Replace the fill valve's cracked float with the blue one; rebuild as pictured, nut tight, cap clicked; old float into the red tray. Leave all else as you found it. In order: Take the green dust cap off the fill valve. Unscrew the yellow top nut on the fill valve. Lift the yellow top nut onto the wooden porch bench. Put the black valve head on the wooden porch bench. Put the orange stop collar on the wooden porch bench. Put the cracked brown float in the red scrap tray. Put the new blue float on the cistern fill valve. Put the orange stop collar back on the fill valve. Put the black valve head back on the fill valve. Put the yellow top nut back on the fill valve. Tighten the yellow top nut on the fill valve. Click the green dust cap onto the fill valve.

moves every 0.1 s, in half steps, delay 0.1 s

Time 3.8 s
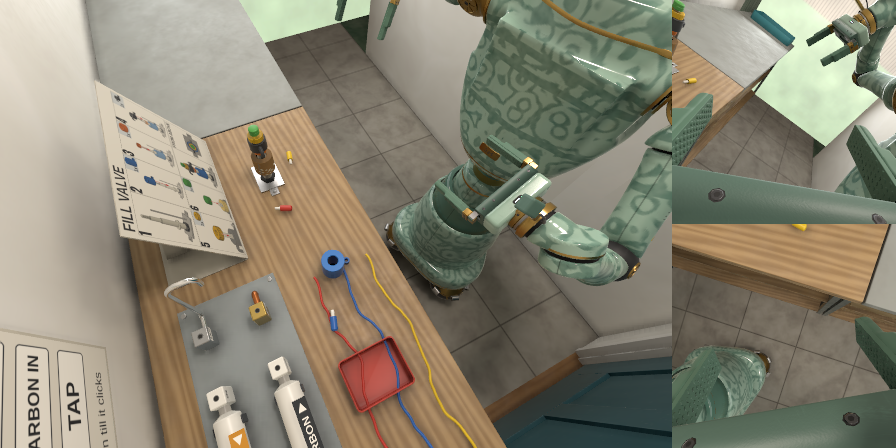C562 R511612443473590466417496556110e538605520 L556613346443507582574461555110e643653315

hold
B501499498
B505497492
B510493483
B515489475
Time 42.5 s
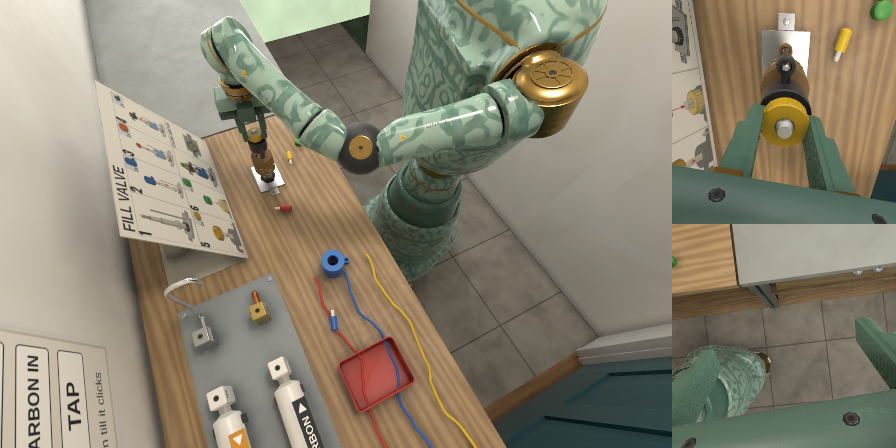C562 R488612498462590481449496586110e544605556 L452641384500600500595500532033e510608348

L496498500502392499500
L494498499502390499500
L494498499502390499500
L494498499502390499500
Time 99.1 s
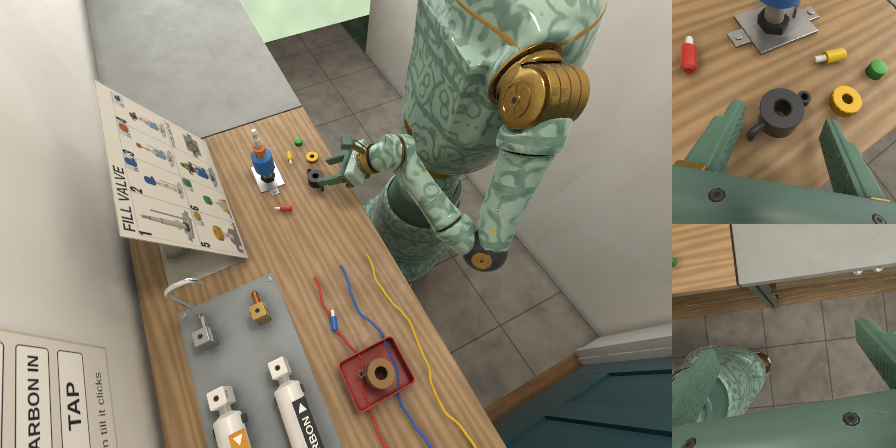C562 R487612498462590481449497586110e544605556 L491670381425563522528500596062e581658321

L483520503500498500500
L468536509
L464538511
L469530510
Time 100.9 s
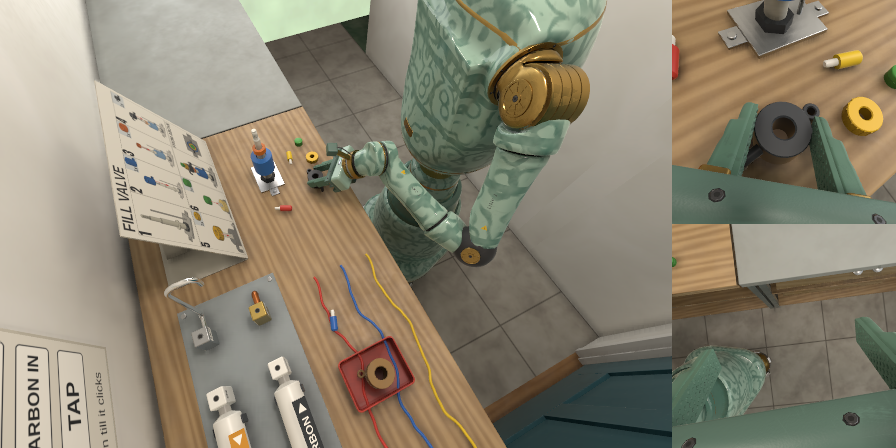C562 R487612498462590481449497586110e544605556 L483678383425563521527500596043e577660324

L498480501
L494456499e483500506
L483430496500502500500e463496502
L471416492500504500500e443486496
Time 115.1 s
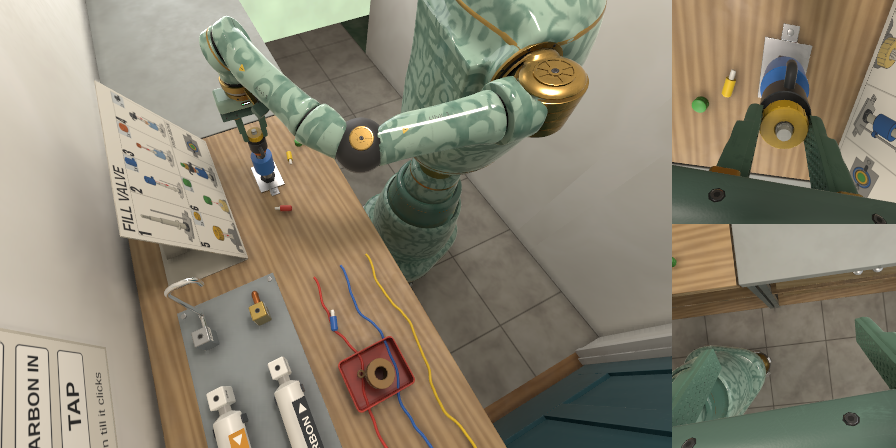C562 R487612498462590481449497586110e544605556 L451641385500600500405500470035e510603345

L501500497498614501500
L501500497498614501500e501514509
L501500497498612501500
L501500497499612503500e502502499
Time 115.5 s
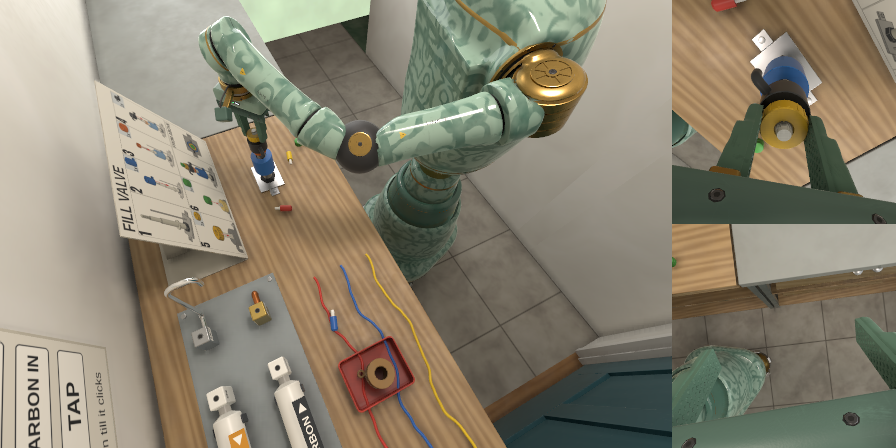C562 R487612498462590481449497586110e544605556 L451642385501600500414501551035e510607348

L501500497499614503500e500496493
L501500497499614503500
L501500497499612503500e501502494
L501500497499612503500e500498493
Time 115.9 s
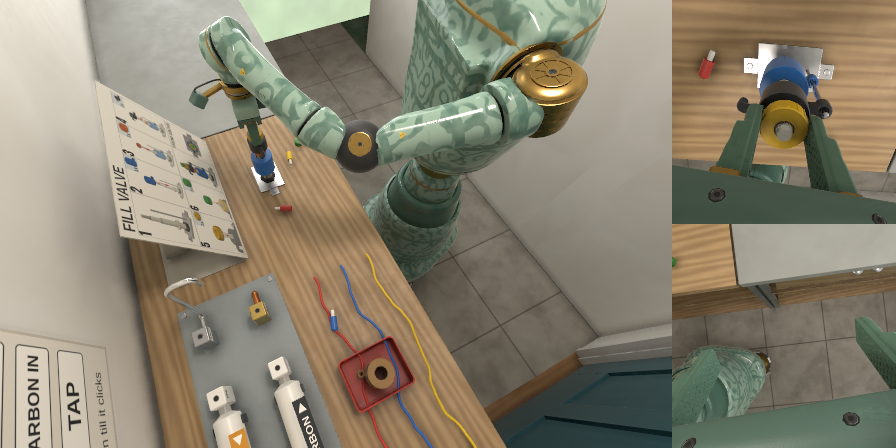C562 R487612498462590481449497586110e544605556 L451642385501600500479500598035e510607348

L501500497499614503500
L501500497499614503500e501502497
L501500497499612503500
L501500497499612503500
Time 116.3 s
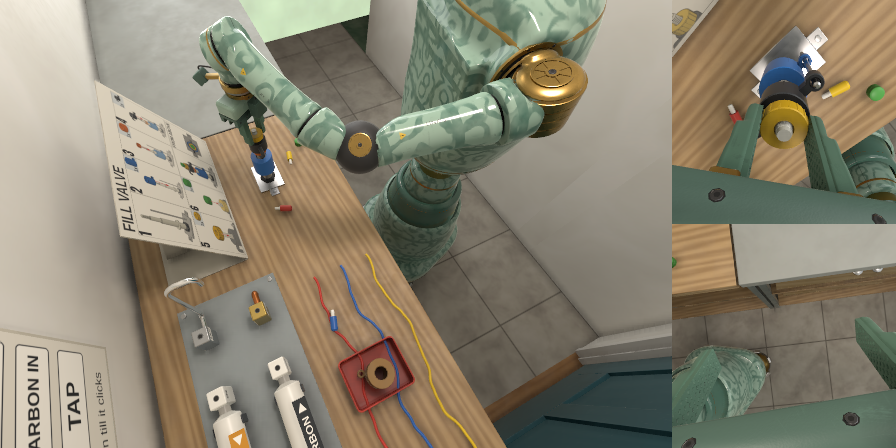C562 R487612498462590481449497586110e544605556 L451642385500600500558500581035e510607348

L501500497498612501500
L501500497498610501500
L501498497499604503500e503530527
L501500497499570503500
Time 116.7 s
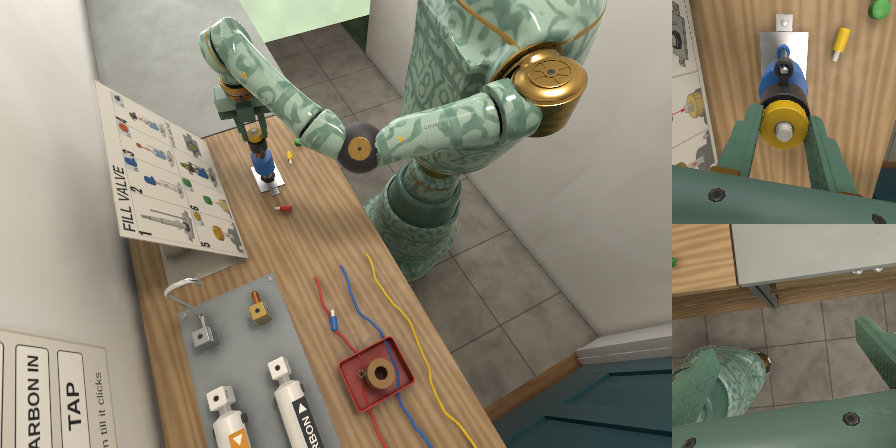C562 R487612498462590481449497586110e544605556 L451642385501600500599499514035e510610350

L501500497499528503500e503518517
hold
hold
L501498497499498503510
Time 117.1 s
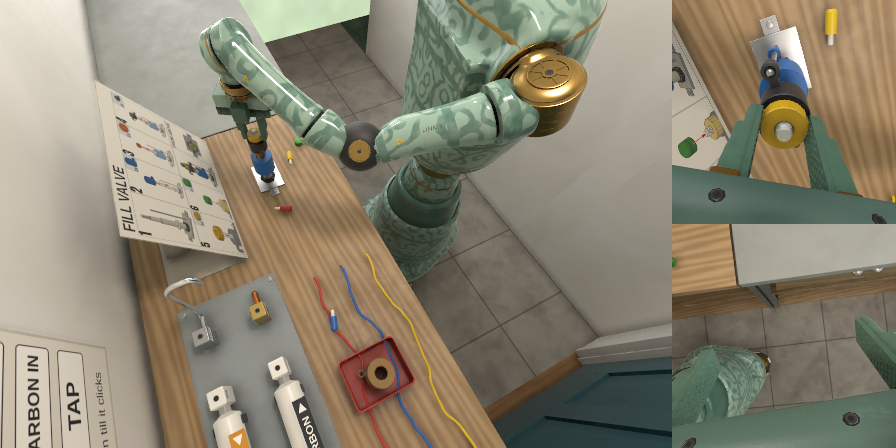C562 R487612498462590481449497586110e544605556 L451642385501600500600499492035e511614354

L501498497499492503500
L501496502501456502500e497486481
L502498503500416500500
L500498500500396500500
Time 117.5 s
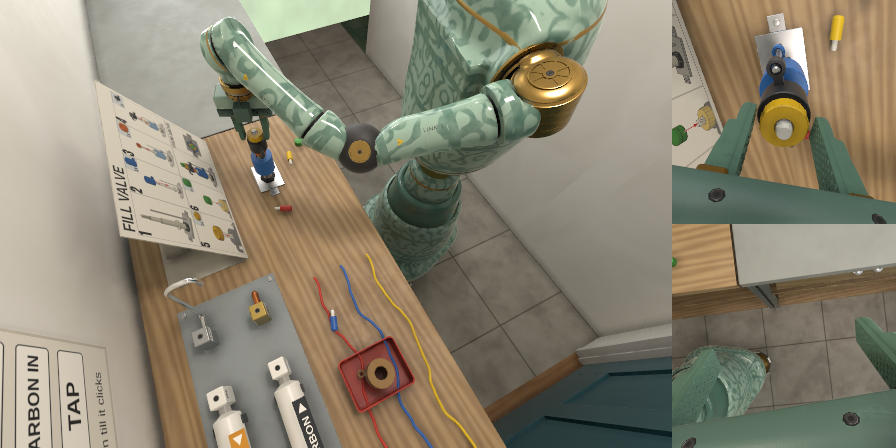C562 R487612498462590481449497586110e544605556 L451641385500600500599500513045e511613353

L500498500502394499500e499468472
L502498499503394501500
L503500501503394501500
L501500502502394499500
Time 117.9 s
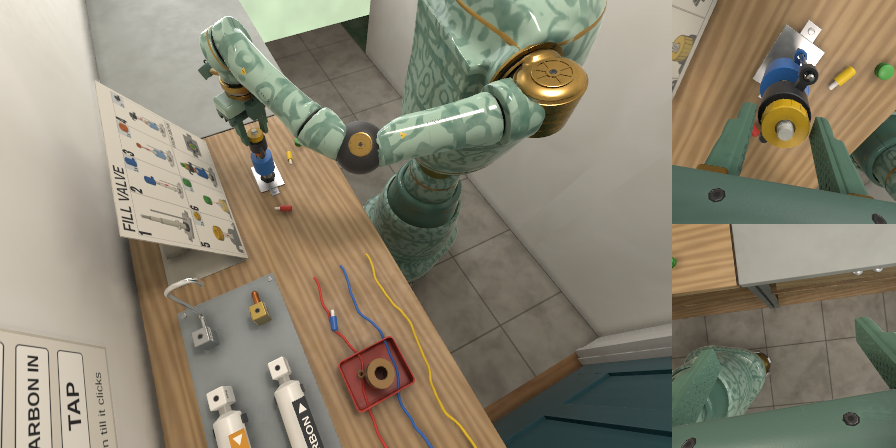C562 R487612498462590481449497586110e544605556 L451642385500600500561500579045e510607347

L501498502502394499500
L500498500500394500500
L502498499500394500500
L502498499502392499500
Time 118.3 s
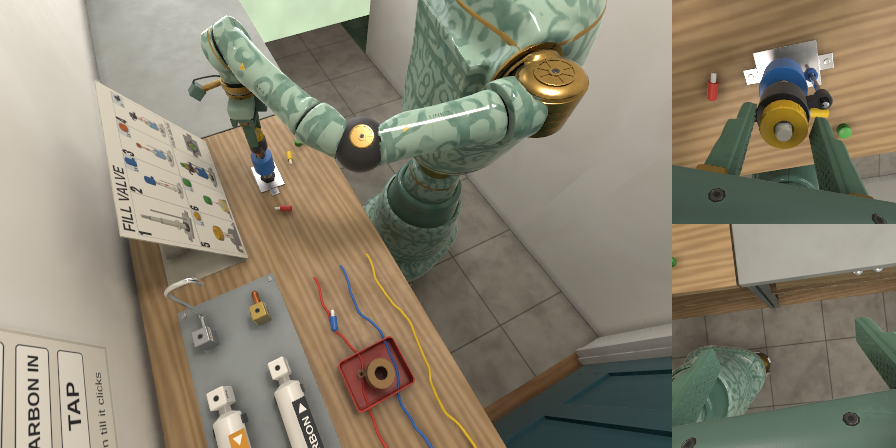C562 R487612498462590481449497586110e544605556 L451642385500600499487501599045e510602345

L503498501502392499500
L500500500502394499500e500486496
L501498502502394499500
L503500501502394499500
